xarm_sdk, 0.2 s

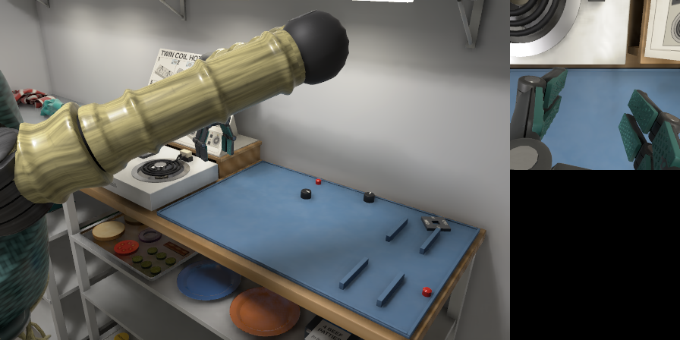R 680 -60 983, 1 2 -100, 96 -28 0, 71. Base. Camera -146 -884 1444, 71 58 -41, 63 -77 0
arm.set_servo_cartesian([680.1, -60.2, 982.8, 179.8, -1.0, 73.5])
arm.set_gripper_position(536)
base.move(0.0, 0.0, 0.0)

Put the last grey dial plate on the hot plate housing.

arm.set_servo_cartesian([693.1, -110.9, 979.5, 179.7, -0.3, 70.5])
base.move(0.1, 0.0, 0.0)
